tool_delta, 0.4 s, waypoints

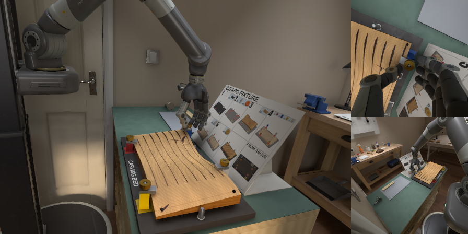R 93 301 834, 0 100 0, 80 0 60, 34, tips 0 -30 176, 30 27 178, 0 28 178, -30 27 178. Base. Camera 407, 3 32 95, 100 -9 0

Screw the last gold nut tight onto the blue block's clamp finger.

R503507499500500430499t500500500i500500500m500500500r500500500 B500500500
